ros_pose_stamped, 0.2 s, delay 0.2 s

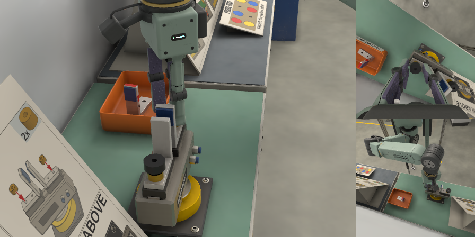R 664 175 134, 0 1 -100, -32 95 0, 33. Camera 638 784 523, 3 -83 -56, -100 0 -5
pose: {position: {x: 0.6643, y: 0.1746, z: 0.1337}, orientation: {x: -0.163, y: 0.987, z: 0.003, w: 0.002}}
gripper: {position: 0.0331}

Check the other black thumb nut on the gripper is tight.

pose: {position: {x: 0.6657, y: 0.1805, z: 0.1728}, orientation: {x: -0.231, y: 0.973, z: 0.003, w: 0.001}}
